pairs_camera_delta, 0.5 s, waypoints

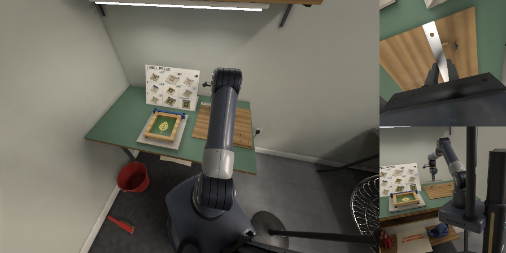R 171 -161 924, 0 62 79, 24 -76 60, 23. Base. Camera 729, 0 -62 -79

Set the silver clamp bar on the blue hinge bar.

position x=-194 y=+26 z=-24 rotation rx=+0.0 ry=-0.7 rz=-0.9 grip=-23 | base forward=+0 left=+0 turn_left=+0.0
